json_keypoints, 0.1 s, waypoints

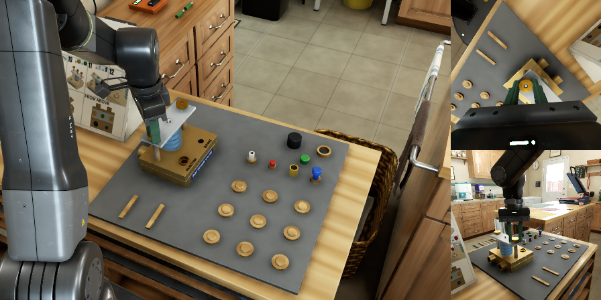R 488 124 971, 0 0 -100, 64 76 0, 27. Base. Camera -120 -365 1677, 63 32 -71, 44 -90 -1
{"arm": {"points": [488.1, 124.3, 1091.1, 473.0, 105.9, 971.2, 503.3, 141.9, 971.0]}, "base": [0.0, 0.0, 0.000]}

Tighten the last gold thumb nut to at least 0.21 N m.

{"arm": {"points": [487.9, 124.1, 1091.4, 469.0, 101.6, 971.5, 506.8, 145.6, 971.3]}, "base": [0.1, -0.3, 0.000]}
